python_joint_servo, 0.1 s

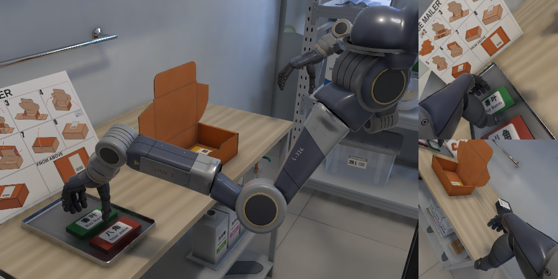R joints 74 29 -29 110 57 -106 -40, 393 -375 920, 9 4 -100, 90 43 10, 85, tips 15 -3 124, 21 96 125, 4 97 125, -13 97 122, -27 96 107. L joints 45 43 -33 65 34 -67 -20, 603 400 800, 0 0 -100, -100 6 0, 60, tips 15 -9 124, 21 -85 125, 4 -84 125, -13 -85 122, -27 -87 109. Torso joints 542. Base. Camera -22 970 1372, 44 -79 -43, -87 -50 2
right.servo_j([1.285, 0.511, -0.499, 1.918, 0.996, -1.850, -0.700])
right.gripper.move(0.085)
right.move_thumb(0.015, -0.003, 0.124)
right.move_index(0.021, 0.096, 0.125)
right.move_middle(0.004, 0.097, 0.125)
right.move_ring(-0.013, 0.097, 0.122)
right.move_little(-0.027, 0.096, 0.107)
left.servo_j([0.788, 0.744, -0.571, 1.129, 0.596, -1.162, -0.353])
left.gripper.move(0.060)
left.move_thumb(0.015, -0.009, 0.124)
left.move_index(0.021, -0.085, 0.125)
left.move_middle(0.004, -0.084, 0.125)
left.move_ring(-0.013, -0.085, 0.122)
left.move_little(-0.027, -0.087, 0.109)
torso.move(0.542)
base.move(0.000, 0.000, 0.000)

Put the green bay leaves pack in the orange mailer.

right.gripper.move(0.084)
right.move_thumb(0.015, -0.002, 0.124)
right.move_index(0.021, 0.097, 0.125)
right.move_little(-0.027, 0.098, 0.106)
left.servo_j([0.786, 0.747, -0.570, 1.115, 0.604, -1.155, -0.368])
left.gripper.move(0.061)
left.move_middle(0.004, -0.085, 0.125)
left.move_ring(-0.013, -0.084, 0.122)
